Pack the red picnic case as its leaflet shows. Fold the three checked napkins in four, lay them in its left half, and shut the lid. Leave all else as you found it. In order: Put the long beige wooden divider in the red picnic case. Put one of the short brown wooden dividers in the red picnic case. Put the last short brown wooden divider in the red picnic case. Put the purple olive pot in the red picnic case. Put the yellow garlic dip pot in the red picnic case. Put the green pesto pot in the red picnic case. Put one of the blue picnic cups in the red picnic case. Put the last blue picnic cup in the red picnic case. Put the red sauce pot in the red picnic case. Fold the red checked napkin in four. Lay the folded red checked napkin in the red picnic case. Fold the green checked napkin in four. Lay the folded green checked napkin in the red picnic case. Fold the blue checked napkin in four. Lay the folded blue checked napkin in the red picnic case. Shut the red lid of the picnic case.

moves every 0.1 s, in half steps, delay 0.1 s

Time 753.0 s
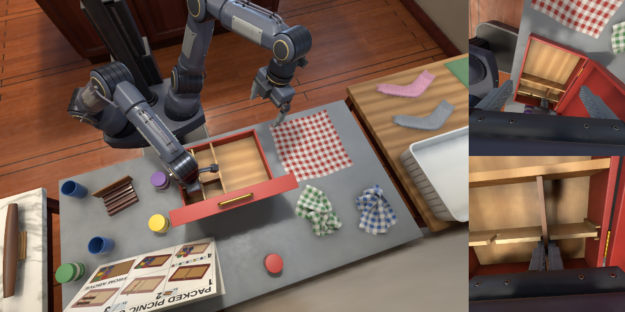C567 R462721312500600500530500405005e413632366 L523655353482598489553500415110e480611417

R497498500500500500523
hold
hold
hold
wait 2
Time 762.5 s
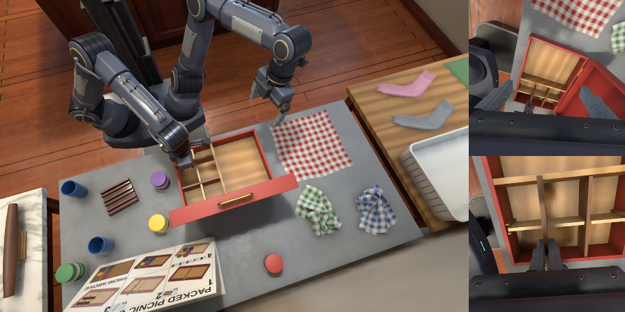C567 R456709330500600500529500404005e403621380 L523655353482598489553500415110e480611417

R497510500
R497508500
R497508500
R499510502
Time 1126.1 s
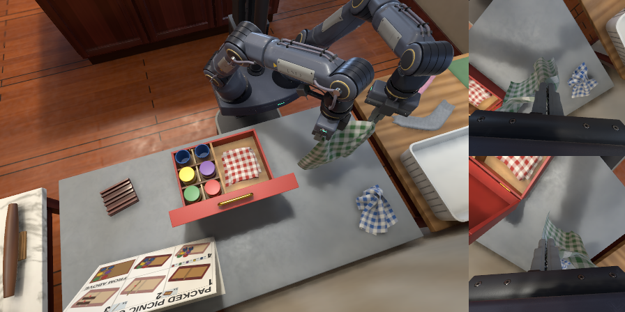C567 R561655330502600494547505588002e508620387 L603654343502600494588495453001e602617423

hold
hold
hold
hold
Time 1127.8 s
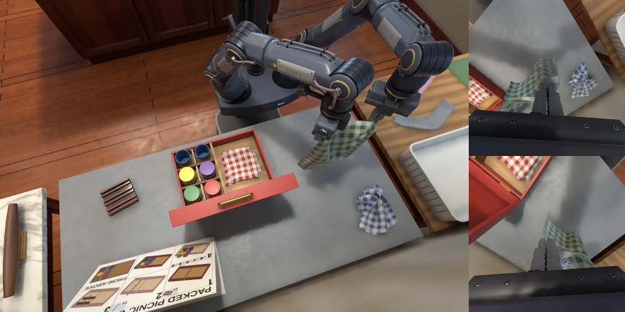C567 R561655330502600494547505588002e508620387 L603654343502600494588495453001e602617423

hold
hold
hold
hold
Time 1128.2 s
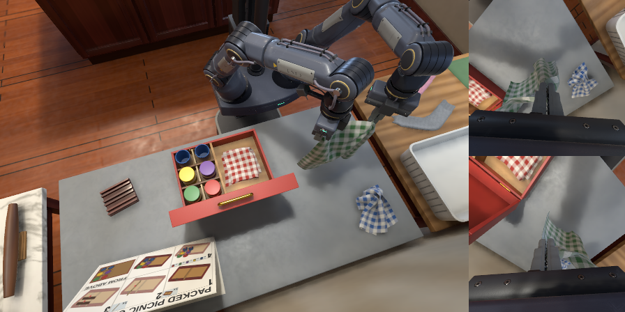C567 R561655330502600494547505588002e508620387 L603654343502600494588495453001e602617423

R498502499 L501502498
R501508496 L504506495
R502516491 L508514493
R503522490 L508522493
R499530494498498499500 L505530497
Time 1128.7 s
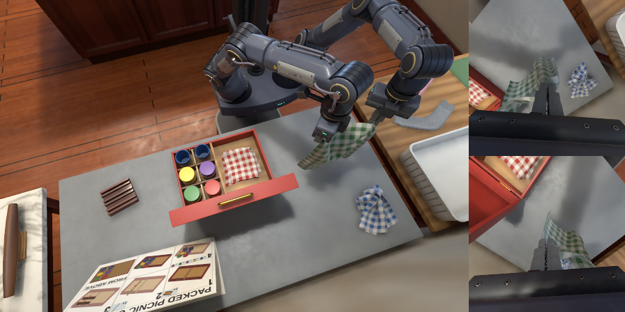C567 R562657328502600494547505588002e508621385 L605657342502600494588495453001e602617422

R495540503 L502538504
R489546517500500500500 L497546520
R487552530503500500500 L490552533502500501500
R485554542504500501500 L485554542
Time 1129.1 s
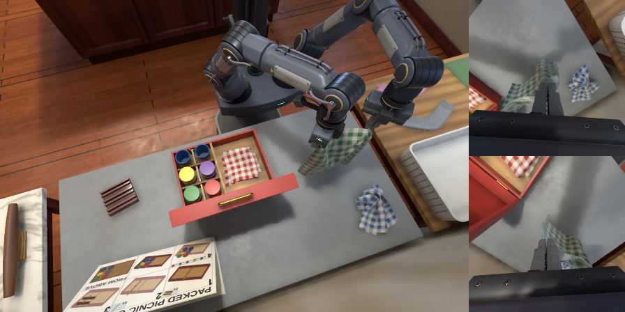C567 R561666330502600494546505589002e502618388 L605666344502600494588495453001e604616426

R483556548 L483554548504500501500
R480554551503500502500 L483552550504500501500
R478554554504500501500 L481554554
R481552554 L481554554503500502500
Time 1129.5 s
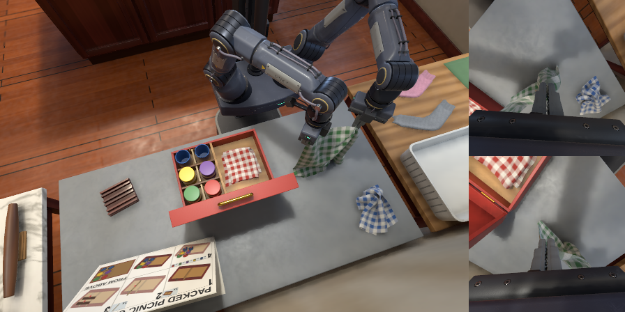C567 R557679340501600496546503589002e495614393 L601678354501600496588497453001e606613435

R481552554503500500500 L481552554
R481554554504500501500 L482554552504500501500
R481554554 L481554554
R482554552 L482554552
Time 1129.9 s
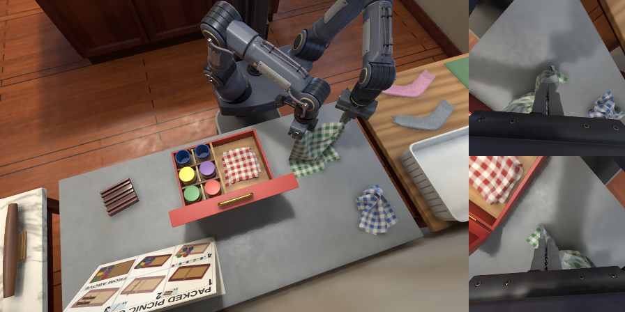C567 R553691351500600499546501589002e490612396 L597691365500600499589499454001e607611441

R479554552 L481554554
R480554551 L482554552
R482554549502500501500 L482554552
R482556552 L483554550
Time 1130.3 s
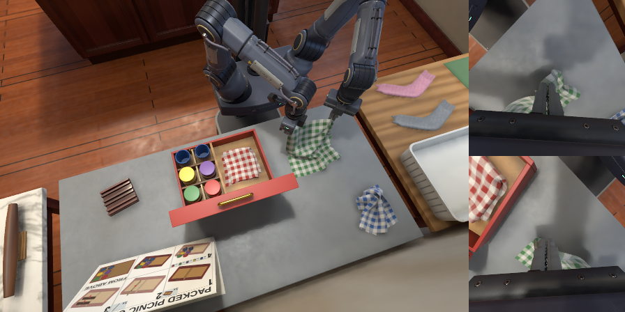C567 R549703362500600499546501589002e488611399 L594703376500600499589499454001e607611446

R483554550 L482552549
R484548546 L484548546
R484546543 L485546544
R486544540 L486544540
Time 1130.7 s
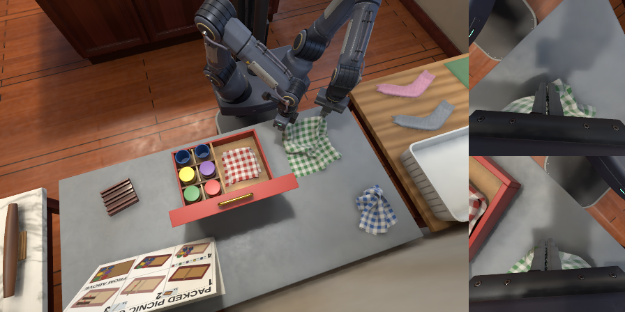C567 R545715372500600500546501589002e488610400 L590714386500600499589499454001e607610448

R489538537 L487540536
R491536531 L490536533
R492532527 L492532527
R492528519 L494526521
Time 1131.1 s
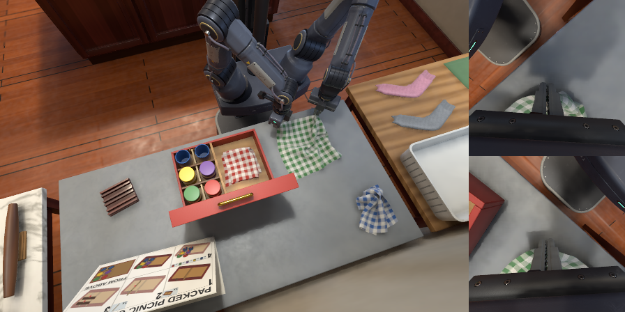C567 R543723379500600500546500589002e491611400 L588723393500600499589499454001e607610447

R494522513 L494520513
R495514509 L497514508
R498506506 L498508506
R500502503
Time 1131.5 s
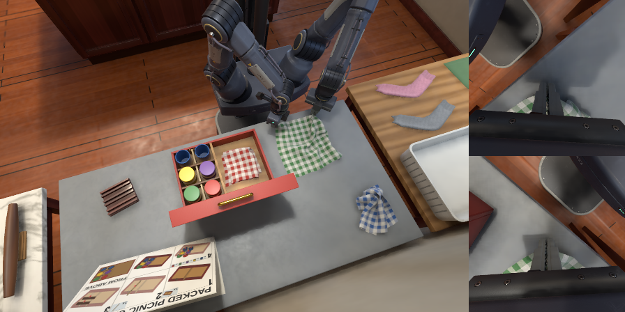C567 R542728382500600500546500589002e493611399 L587727396500600499589499454001e607611445

R499500502
hold
hold
hold
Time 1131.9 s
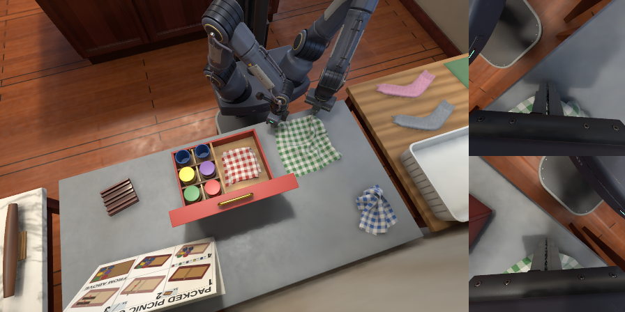C567 R542728382500600500546500589002e493611399 L587727396500600499589499454001e607611445

L499500502502500501528
hold
L500498500500500500500
hold
L499498502
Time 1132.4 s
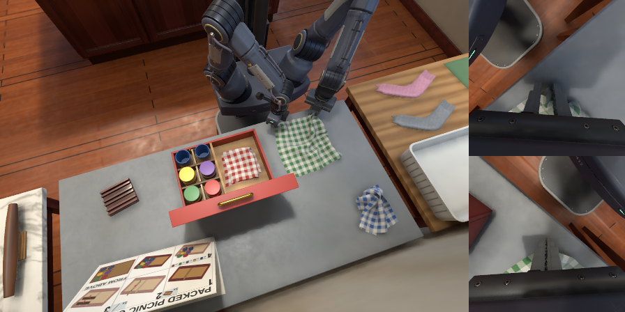C567 R542728382500600500546500589002e493611399 L587727396500600500589500454029e607611445

hold
L499500502
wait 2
L500496503
L499492504
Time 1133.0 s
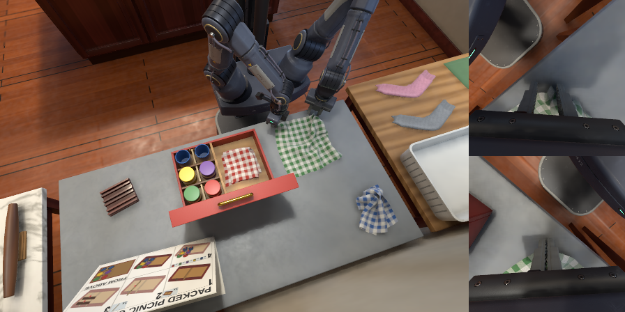C567 R542728382500600500546500589002e493611399 L587727396500600500589500454029e607611445

L501488506
L502484507
L504474508
L503466505500500500540
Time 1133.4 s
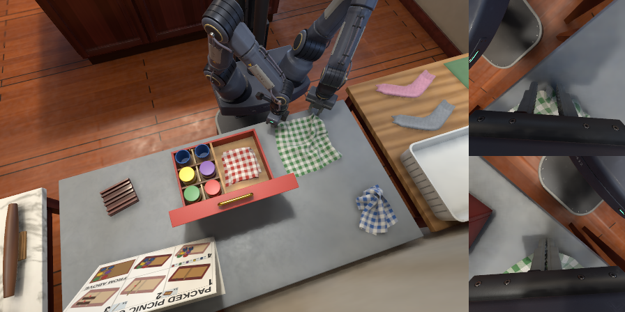C567 R542728382500600500546500589002e493611399 L588724397500600500589500454029e607610450

L505454497502500501540
L504444488503500500540
L502434478501500498540
L500426467500500500540
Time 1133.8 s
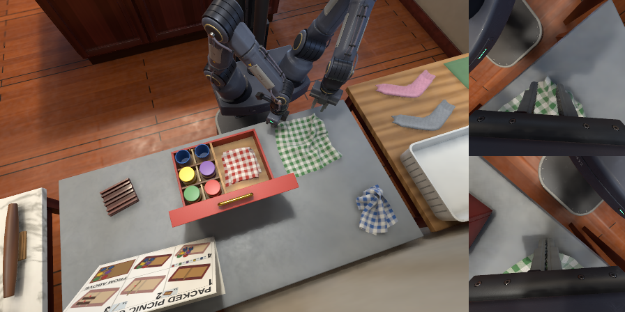C567 R542728382500600500546500589002e493611399 L589712394500600500589500454039e608610456

L498430460500500500540
L496434453500500500536
L489444446
L484456436
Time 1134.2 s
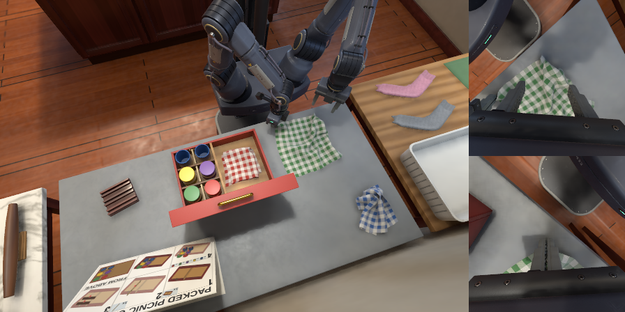C567 R542728382500600500546500589002e493611399 L588698384500600500589501454069e607610454

L478466427
L477472423
L475476422
L475478422
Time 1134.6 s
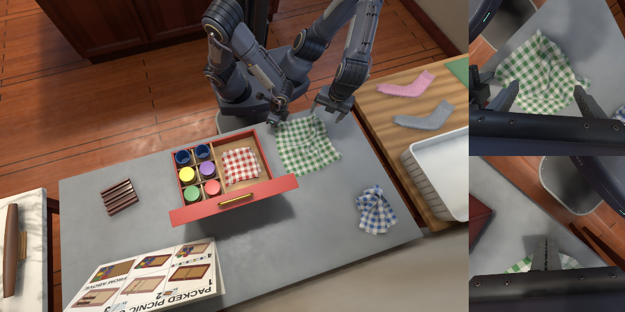C567 R542728382500600500546500589002e493611399 L583692368500600501589501454090e604611440

L476480430
L480482444
L487488462
L491492475
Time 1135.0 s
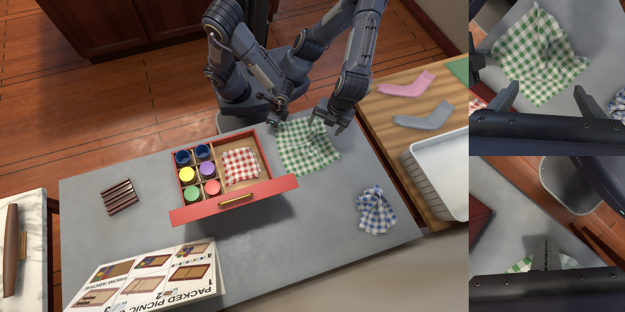C567 R542728382500600500546500589002e493611399 L579688355500600501589501454090e601614428

L496494489
hold
hold
L495506493
L488514486500500500460
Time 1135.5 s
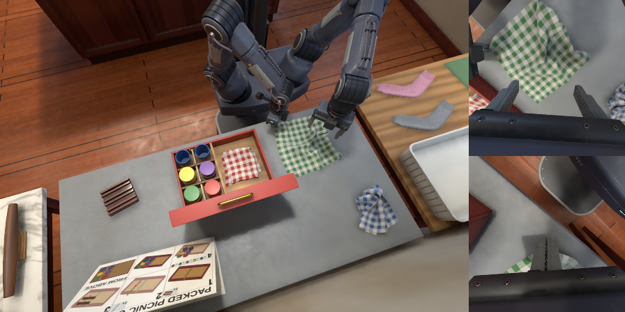C567 R542728382500600500546500589002e492611399 L579688353500600500589501454090e600614426

L480524477500500500460
L474534469498500499460
L465544457
L461550449498500499461
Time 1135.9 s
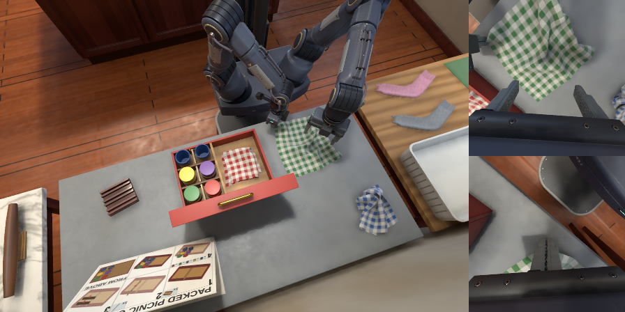C567 R542728382500600500546500589002e493611399 L574694347500600500589500454077e597618418

L458554447
L458554447
L458554447
L460554451
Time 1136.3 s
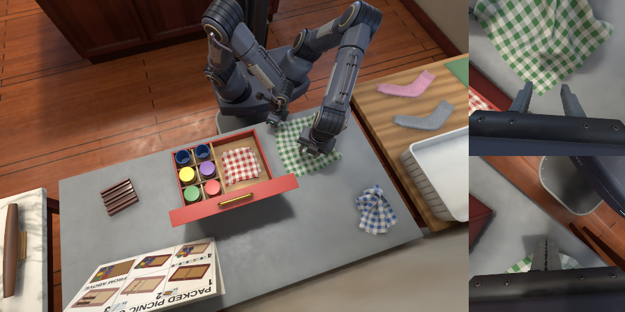C567 R542728382500600500546500589002e493611399 L566706335501600500589500454045e590626404

L465552457
L473550463
L479548471
L483546479
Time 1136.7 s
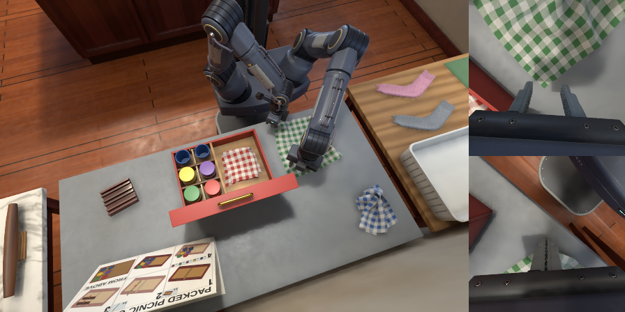C567 R542728382500600500546500589002e492611399 L559717326501600500589500454045e584635394

L490540487
L493536492
L497528498
L498522499
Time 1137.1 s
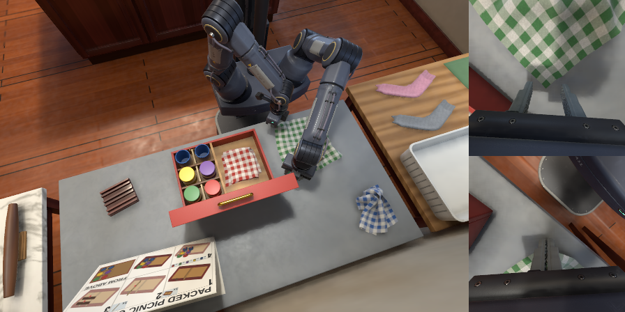C567 R542728382500600500546500589002e492611399 L556726323501600500589500454045e582640391

L500512500
L500508503
hold
hold
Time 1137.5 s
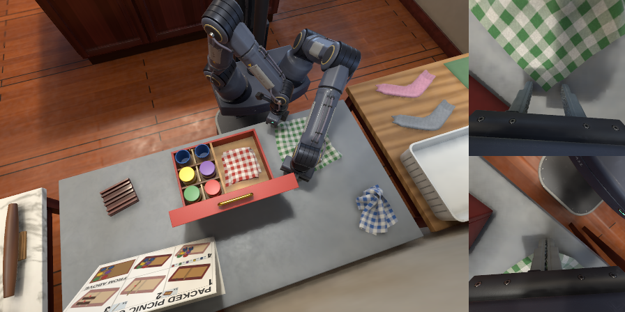C567 R542728382500600500546500589002e492611399 L556729322500600500589500454045e582641390

hold
hold
L499502502
L500504500
L502504501
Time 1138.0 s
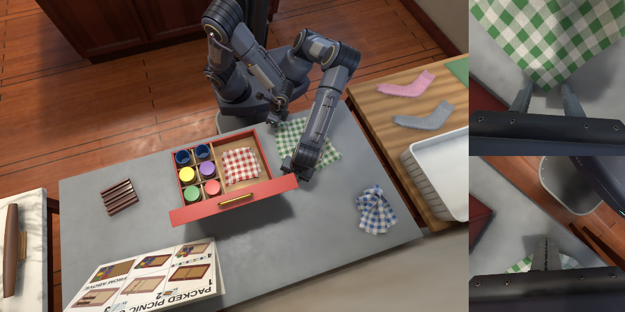C567 R542728382500600500546500589002e492611399 L556730322500600500589500454045e582641390

L500502503499500502495
L500504503
hold
hold
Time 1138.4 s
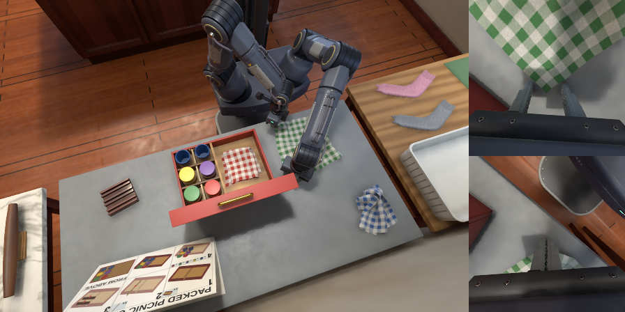C567 R542728382500600500546500589002e493611399 L556730322500600499589500454043e583641390

hold
hold
L500502503501500498495
hold
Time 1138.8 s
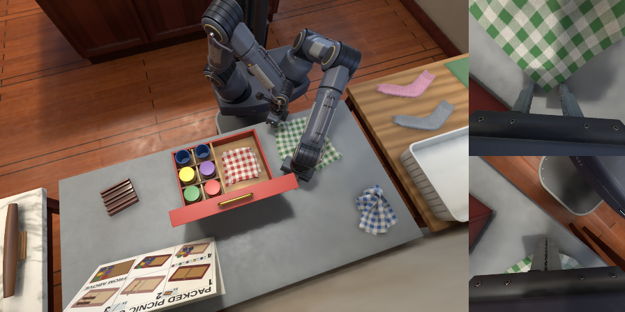C567 R542728382500600500546500589002e493611399 L556730322500600500589500454035e583641390

hold
L500504503
L500504503498500499494
hold
hold
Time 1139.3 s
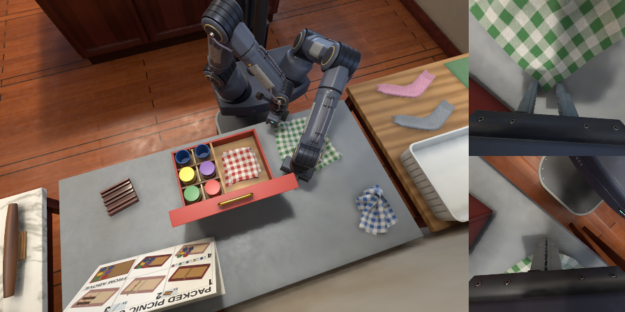C567 R542728382500600500546500589002e493611399 L556730322500600500589500454029e582641390

hold
L503502502500502500495
hold
hold
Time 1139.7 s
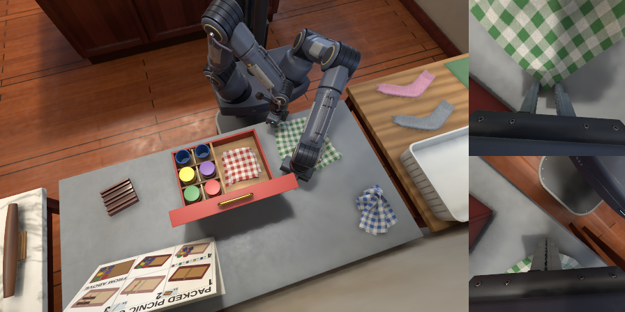C567 R542728382500600500546500589002e493611399 L556730322500600500588500453025e583641390

L500502503
L500502503498500499494
hold
L502502501500500500500
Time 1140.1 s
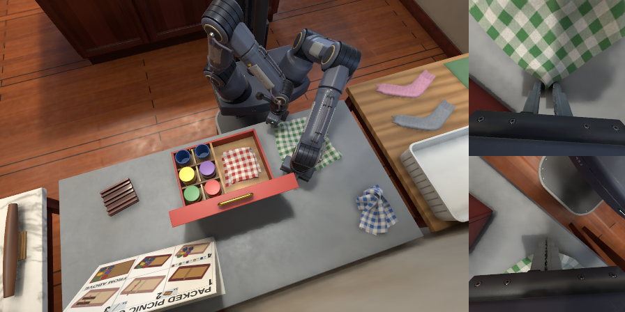C567 R542728382500600500546500589002e493611399 L556730323500600499588499453019e583641390

hold
L500502503500500500495
hold
hold
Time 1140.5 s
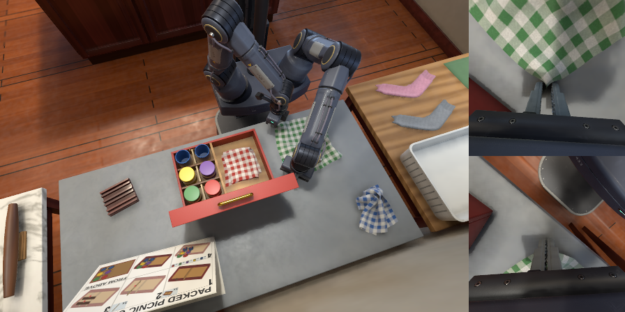C567 R542728382500600500546500589002e492611399 L556730323500600500588500453014e583641390

hold
L502502501500500500496
hold
L503502502500500500497
L503502502498500499495
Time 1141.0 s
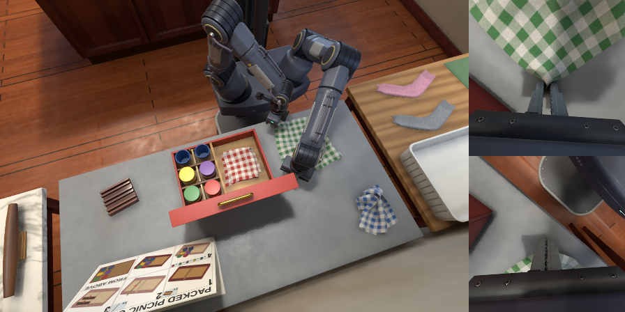C567 R542728382500600500546500589002e492611399 L556730323500600500588500453005e583641390

hold
L500502503500500500505
L500502503500500500495
hold
hold
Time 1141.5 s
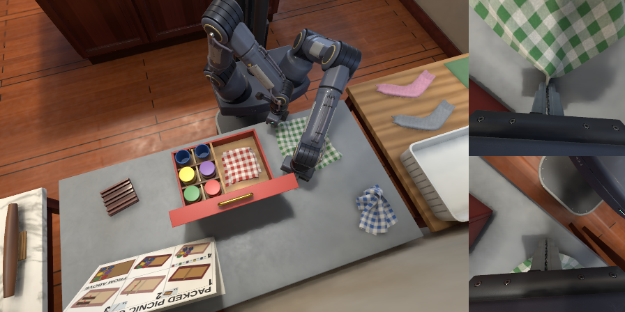C567 R542728382500600500546500589002e493611399 L557730323500600499588500453003e583640390

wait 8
L500500503
hold
hold
R502496501 L500498503
R502492501 L500494503
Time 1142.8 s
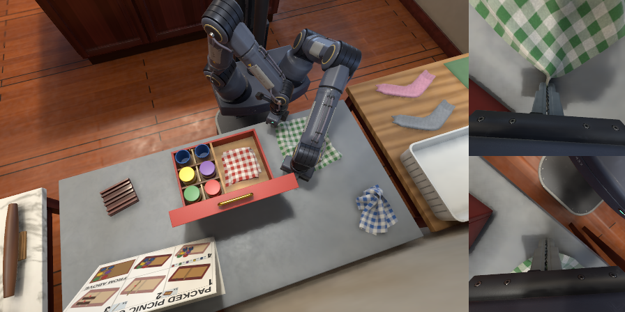C567 R542728382500600500546500589002e492611399 L557730323500600499588500453001e583640390

R502488504 L503486502
R501484506500502500500 L503478502
R502478504 L502472504
R502472504 L502468504
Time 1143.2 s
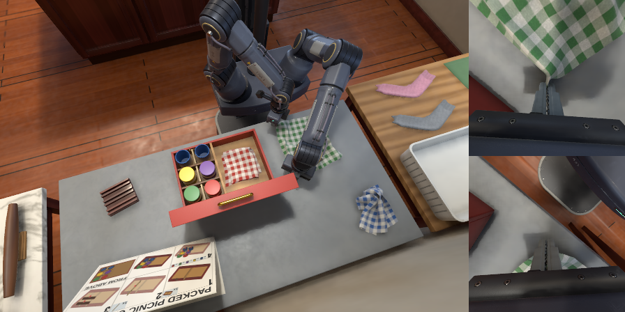C567 R543725382500600500547500588002e490610401 L557726323500600499588500453001e583639392

R500464503 L503460502
R500458503 L503452502500500503500
R503448502 L505444504498500503500
R503442502 L508440503498500503500
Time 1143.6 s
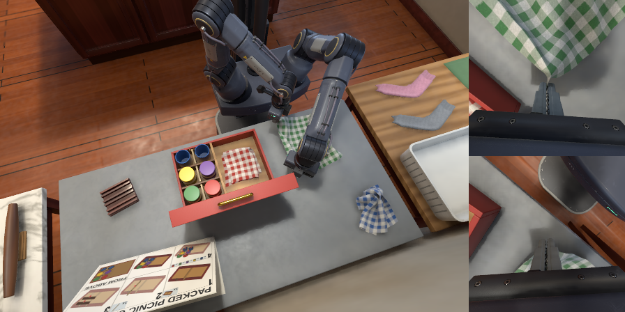C567 R543715382500600500547500588002e484609404 L558716323499600499588500453001e585635395

R502438501 L508434503496500505500
R500436503 L509434502495498503500
R500434503 L508434503495500503500
R502436501 L505434504496500505500
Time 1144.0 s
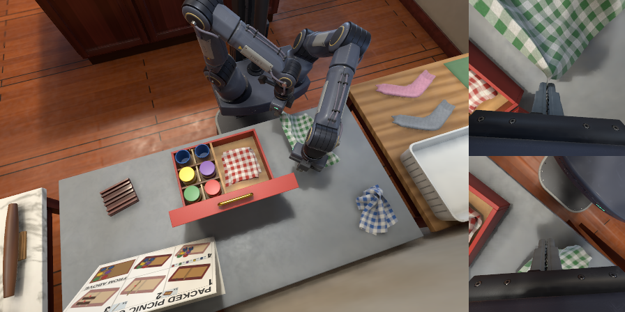C567 R543701382500600500547500588002e477608409 L560702324496600495588501453001e587630400

R502438501 L506432502496500505500
R502436501 L506432502495500503500
R500434503 L503434502495500503500
R500434503 L503434502493500505500
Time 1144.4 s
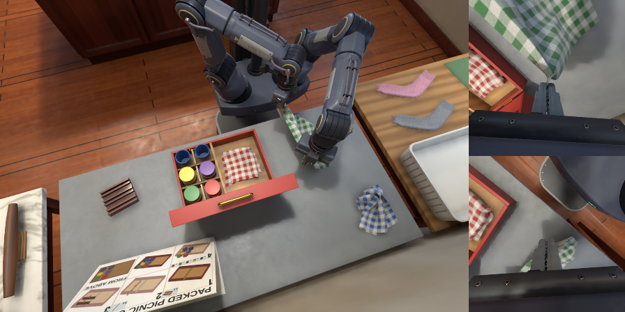C567 R543688382500600500547500588002e473608411 L561688324493599492588503453001e588627403

R499438502 L502434501492500504500
R499438502 L502436501492502504500
R500436503 L502434501493502505500
R502436501 L502436501493500505500
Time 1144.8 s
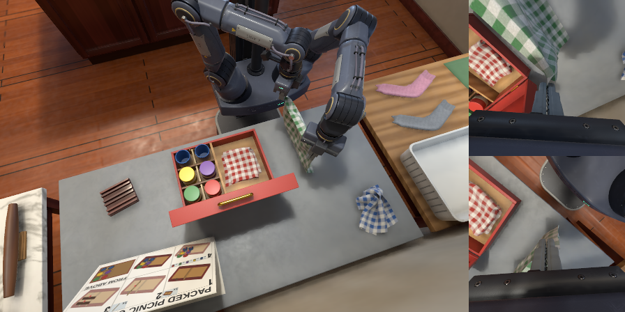C567 R543674382500600500547500588002e471608413 L561674324489599487588503452001e589624407

R502436501 L500436503492500504500
R500438503 L500436503492500504500
R500444503 L500442503495500503500
R499452502 L502452501495500503500
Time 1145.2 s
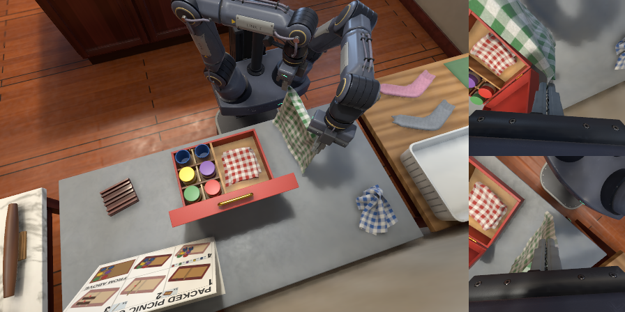C567 R543661382500600500547500588002e471608413 L561661324486597481588503452001e589623408

R499464502 L500466500
R500478503 L499476502498500503500
R500490503
hold
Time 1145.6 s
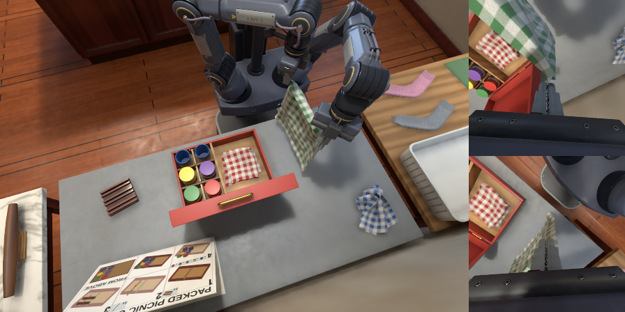C567 R543656382500600500547500588002e472608413 L561656324485597480588504452001e588623408

L502498501
hold
hold
hold
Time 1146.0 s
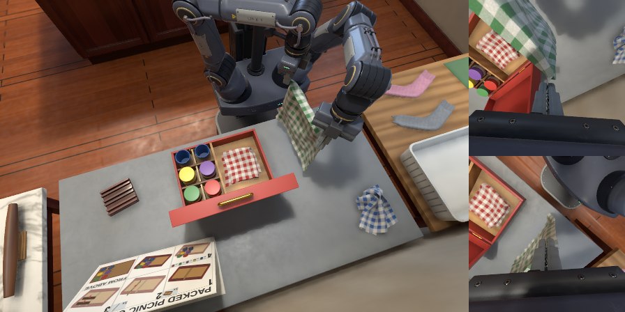C567 R543656382500600500547500588002e472608413 L561656324484597480588504452001e588623408

hold
hold
hold
hold
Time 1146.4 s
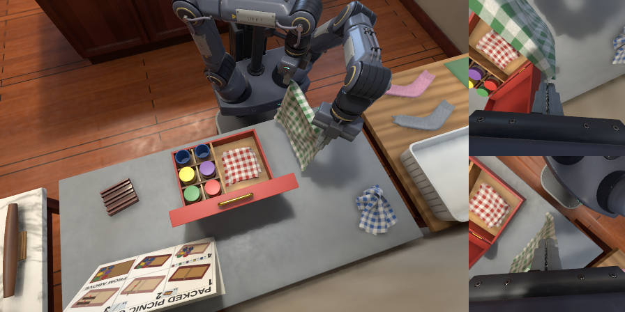C567 R543656382500600500547500588002e472608413 L561656324485597480588504452001e588623408

hold
hold
hold
hold
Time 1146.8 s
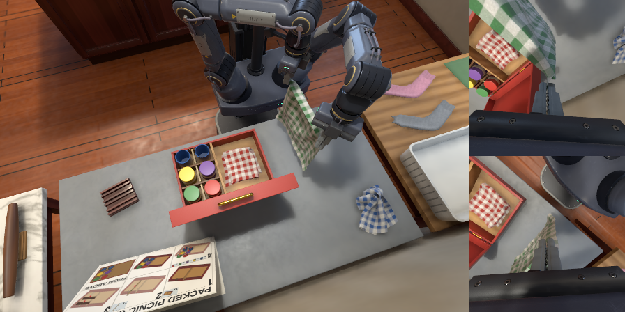C567 R543656382500600500547500588002e472608413 L561656324485597480588504452001e588623408

hold
hold
hold
hold
